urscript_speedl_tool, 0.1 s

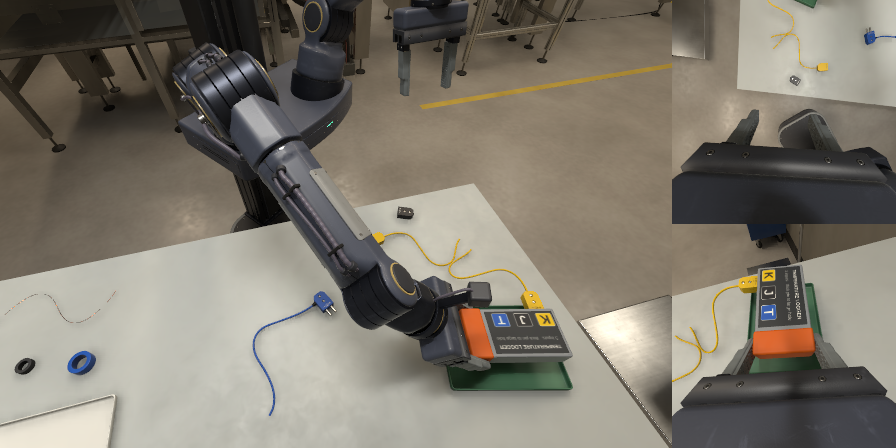R 206 515 177, 72 69 1, 2 -1 -100, 79. L 158 309 565, 8 97 -24, -96 1 -27, 71. Camera 575, -1 79 62, 100 2 0

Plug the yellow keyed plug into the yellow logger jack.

speedl(in_tool([-0.061, 0.011, 0.062, 0.00, 0.00, 0.00]), a=5) # right
rq_move(96) # right
speedl(in_tool([0.000, 0.000, 0.000, 0.00, 0.00, 0.00]), a=5) # left
rq_move(91) # left
